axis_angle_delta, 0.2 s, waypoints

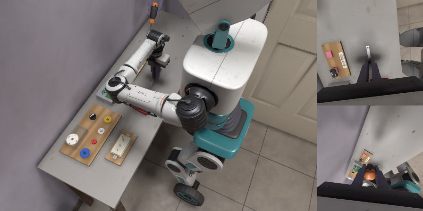R 481 -291 1009, -4 54 -84, -91 -37 -19, 33. L 356 -80 821, 0 0 -100, -100 2 0, 10. Base. Camera -59 656 1887, 25 -47 -85, -88 -47 -1

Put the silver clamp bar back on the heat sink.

right position: 0.0 0.0 0.0; rotation: -0.25 -0.41 0.88 0.3; gripper: 0.0
left position: 0.7 0.7 2.5; rotation: 0.08 0.51 0.86 0.6; gripper: 0.0
